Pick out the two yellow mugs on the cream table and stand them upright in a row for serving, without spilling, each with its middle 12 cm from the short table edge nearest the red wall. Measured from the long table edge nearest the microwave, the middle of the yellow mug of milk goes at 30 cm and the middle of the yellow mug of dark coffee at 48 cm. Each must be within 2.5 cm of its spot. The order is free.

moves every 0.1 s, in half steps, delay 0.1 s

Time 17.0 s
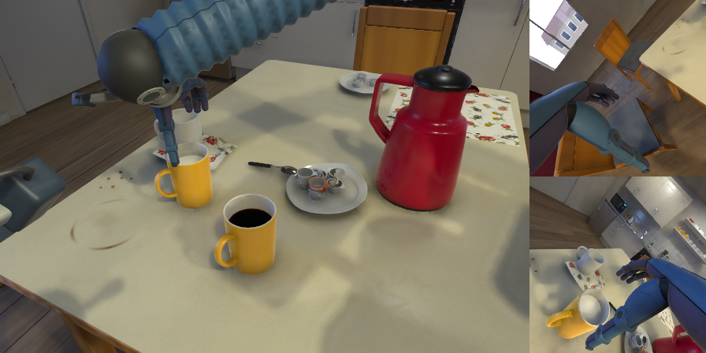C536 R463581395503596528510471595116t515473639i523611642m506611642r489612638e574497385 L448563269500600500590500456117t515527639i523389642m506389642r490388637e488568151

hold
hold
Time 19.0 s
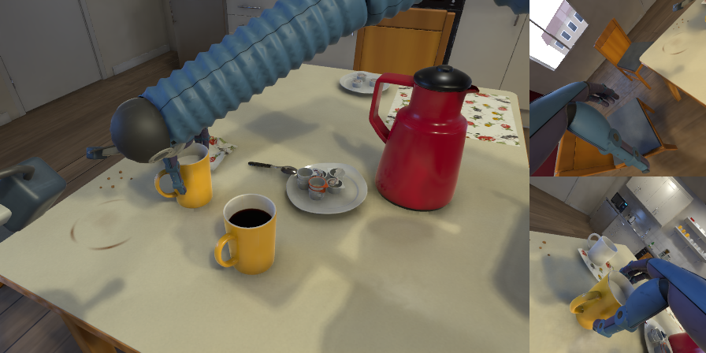C536 R462601394503595530510470595089t515493642i523597642m506597642r490596638e569509384 L448563269500600500590500456117t515527639i523389642m506389642r490388637e488568151

Ri501500500m500500499r500495500
Rt500501499i500501500m500501500r500495500
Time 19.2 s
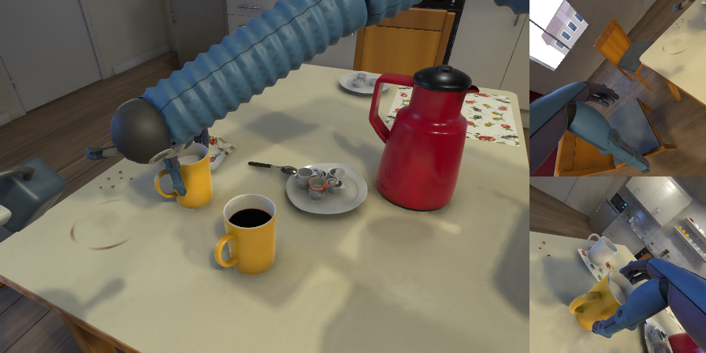C536 R462601394503595531510469594089t515493642i523596642m506596642r490593638e569509384 L448563269500600500590500456117t515527639i523389642m506389642r490388637e488568151

Rm500501500r500495500
Rr499500500
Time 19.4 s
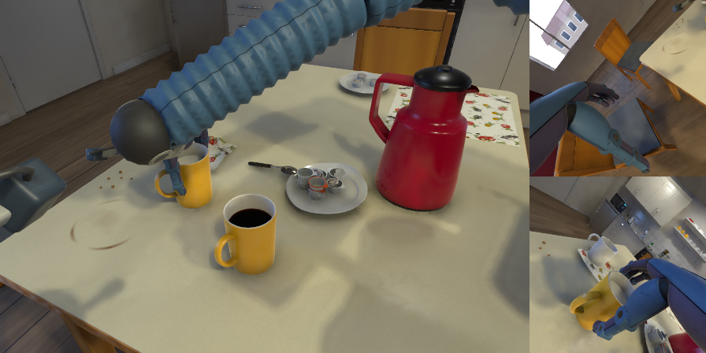C536 R462601394503595531510469594091t514491643i523597642m506597642r490591638e569509384 L448563269500600500590500456117t515527639i523389642m506389642r490388637e488568151

Rr500501500
Rt501505499
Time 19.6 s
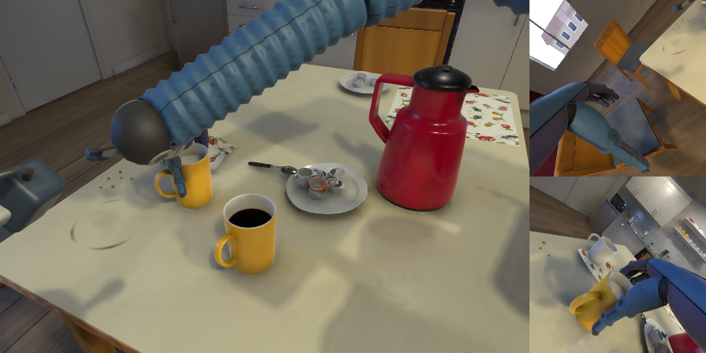C536 R462601394503595531510469594092t514490641i523597642m506597642r489592638e569509384 L448563269500600500590500456117t515527639i523389642m506389642r490388637e488568151

Rt501506503i500496500m500498500r501499500
Rt501519503i499487500m500493499r500497500
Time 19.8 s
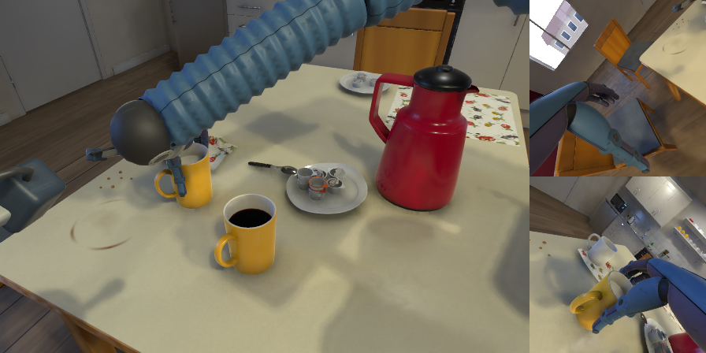C536 R462601394503595531510469594086t515496645i523597642m506597642r489592638e569509384 L448563269500600500590500456117t515527639i523389642m506389642r490388637e488568151

Rt501532503i499479499m500489499r500495500
Rt501534503i499479499m500489499
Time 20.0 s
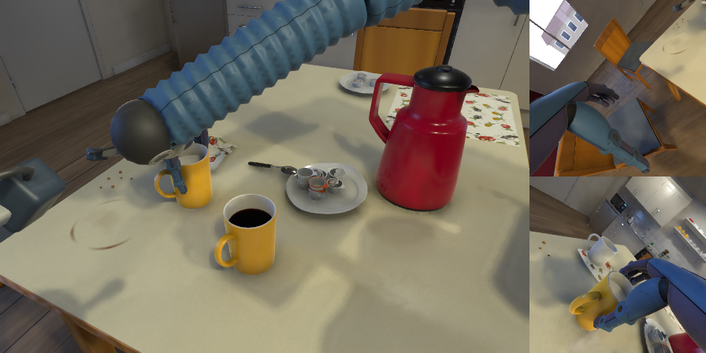C536 R462601394503595531510469594079t515500646i523593642m506594642r489590638e569509384 L448563269500600500590500456117t515527639i523389642m506389642r490388637e488568151

Rt501535501i499479499m500489499r500496500
R504500503500500500500
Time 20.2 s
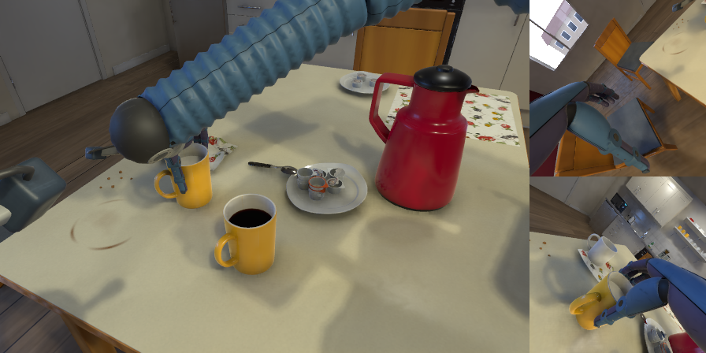C536 R461601394503595530510469595079t515500646i523593642m506594642r489590638e569509384 L448563269500600500590500456117t515527639i523389642m506389642r490388637e488568151

Rt501534500i498478498r500495499
Rt501534501
